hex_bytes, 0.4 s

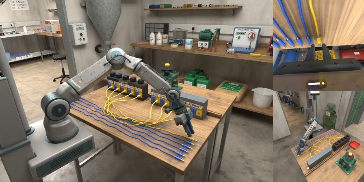R 263 617 815, 39 87 -30, 61 0 79, 22. Base. Camera 664, -1 41 91, 100 4 0

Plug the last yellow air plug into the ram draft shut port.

8B980A92C7E68037CCCC0800800800
